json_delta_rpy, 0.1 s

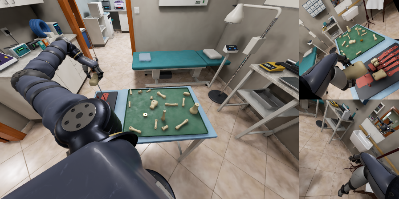R 383 -492 285, 0 0 -100, 99 -17 0, 96, tips 15 -12 123, 21 106 124, 4 106 125, -13 107 122, -28 104 102. L 171 708 202, -8 -11 -99, -78 63 -1, 42, tips 15 -18 124, 24 -75 125, 7 -74 125, -10 -40 60, -20 -38 56. Base. Head 51 48. Camera 100 62 589, 43 52 -74, 77 -63 0

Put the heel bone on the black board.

{"left": {"position": {"x": 0.1, "y": 0.1, "z": -1.8}, "grip": 0.28}}
